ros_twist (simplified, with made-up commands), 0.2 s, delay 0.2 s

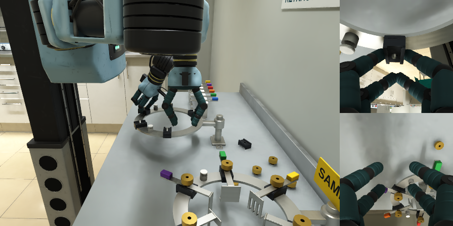R 312 -161 199, 0 -17 -98, 100 -2 1, 34, tips 18 -25 131, 19 25 131, -19 25 131, -19 -25 131. L 155 130 121, -45 29 -85, -51 -86 -2, 19, tips 18 15 131, 19 -20 131, -19 -5 127, -19 5 127. Base. Camera 289 -721 452, -2 92 -39, 100 2 0

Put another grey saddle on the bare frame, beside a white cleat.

right_twist: {linear: {x: 0.000, y: 0.000, z: 0.000}, angular: {x: 0.00, y: 0.00, z: 0.00}}
right_gripper: {position: 0.035}
right_thumb: {thumb_x: 0.000, thumb_y: 0.000, thumb_z: 0.000}
right_index: {index_x: 0.000, index_y: 0.000, index_z: 0.000}
right_middle: {middle_x: 0.000, middle_y: 0.000, middle_z: 0.000}
right_ring: {ring_x: 0.000, ring_y: 0.000, ring_z: 0.000}
left_twist: {linear: {x: 0.001, y: -0.003, z: -0.011}, angular: {x: 0.00, y: 0.00, z: 0.00}}
left_gripper: {position: 0.005}
left_thumb: {thumb_x: 0.000, thumb_y: 0.000, thumb_z: 0.000}
left_index: {index_x: 0.000, index_y: 0.000, index_z: 0.000}
left_middle: {middle_x: 0.000, middle_y: 0.000, middle_z: 0.000}
left_ring: {ring_x: 0.000, ring_y: 0.000, ring_z: 0.000}
cmd_vel: {linear: {x: 0.000, y: 0.000}, angular: {z: 0.00}}
